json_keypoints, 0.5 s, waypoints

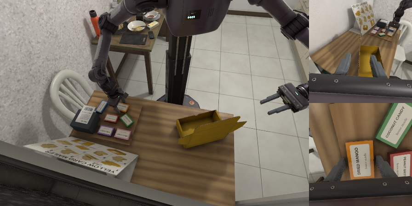R 207 -455 31, 5 11 -99, 88 -48 -1, 72. L 525 194 301, 5 -93 -37, -100 -5 -1, 44. Base. Camera 804 -309 906, -55 6 -83, 18 98 -5
{"right": {"points": [201.4, -467.4, 150.0, 167.3, -432.7, 31.1, 247.6, -476.7, 30.5]}, "left": {"points": [519.4, 305.0, 345.9, 493.2, 192.1, 301.2, 556.8, 195.1, 301.7]}, "base": [0.0, 0.0, 0.000]}

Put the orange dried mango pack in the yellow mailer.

{"right": {"points": [202.2, -467.7, 144.9, 180.2, -439.7, 25.9, 236.8, -470.7, 25.6]}, "left": {"points": [519.1, 304.8, 346.1, 493.6, 191.9, 301.0, 557.2, 195.4, 301.4]}, "base": [-0.2, 0.2, 0.000]}
